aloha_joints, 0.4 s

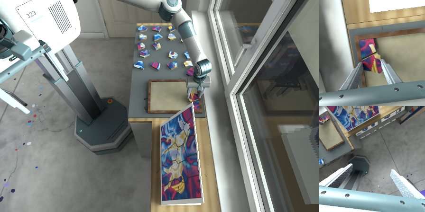R joints 130 50 -99 118 -57 98 -112, 458 -252 561, 0 0 -100, 0 -100 0, 128. L joints 74 32 -103 59 -91 65 -24, 720 322 54, 0 0 -100, -79 -61 0, 60. Torso joints 935. Base. Camera 905 -302 1004, -29 40 -87, 81 58 0
[1.296, 0.562, -1.797, 1.034, -1.584, 1.131, -0.413, 0.47, 2.275, 0.876, -1.729, 2.057, -0.997, 1.705, -1.957, 1.00, 0.935, 0.000, 0.000, 0.000]

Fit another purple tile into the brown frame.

[1.279, 0.547, -1.794, 0.996, -1.580, 1.121, -0.444, 0.39, 2.275, 0.876, -1.729, 2.057, -0.997, 1.705, -1.957, 1.00, 0.935, 0.000, 0.000, 0.000]
